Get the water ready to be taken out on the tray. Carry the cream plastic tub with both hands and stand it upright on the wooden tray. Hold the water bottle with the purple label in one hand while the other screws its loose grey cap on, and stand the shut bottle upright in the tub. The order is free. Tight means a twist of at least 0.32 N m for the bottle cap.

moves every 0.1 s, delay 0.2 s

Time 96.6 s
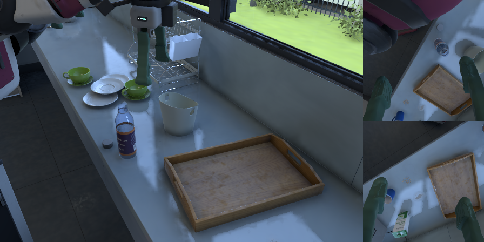C533 R486568395500600500527500596100e431532378 L422568478500600500528500596100e401526532

hold
L501500500500499500500
L504503501500497500500
L509507503500492500500
L515512505500486500500
L521517507500481499500
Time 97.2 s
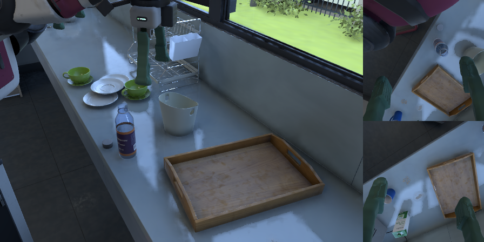C533 R486568395500600500527500596100e431532378 L424569478500600500522500598100e403528533

L526523508500475499500
R500500500 L529529509500470499500
L529535509500467499500
L529540509499463499500e521539507
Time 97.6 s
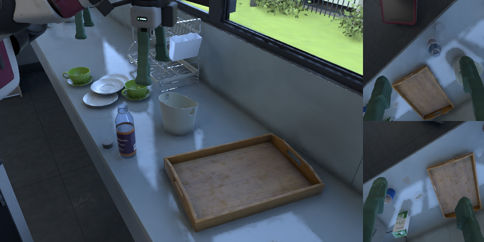C533 R486568395500600500527500596100e431532378 L433578481501600500491500600100e410534535

L527544509499460499500e520546507
L524548508499458499500e514547506
L519550508499457500500e508547504
L514551508500457500500
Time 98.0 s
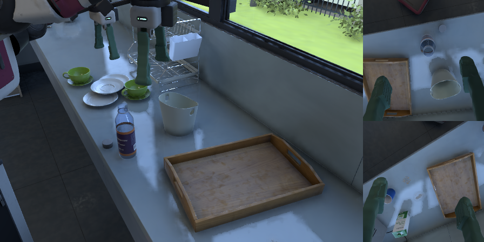C533 R486568395500600500527500596100e431532378 L446596485501600499438502579100e420551538

L509549508501459500500
L505545507501462500500
L501539506501466500500
L499533505501472500500
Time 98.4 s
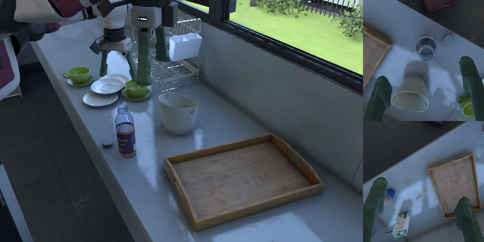C533 R486568395500600500527500596100e431532378 L452621489501600499402501519100e420576539

L498525504501479501500
L498516502501486501500
L499508501500493500500
hold
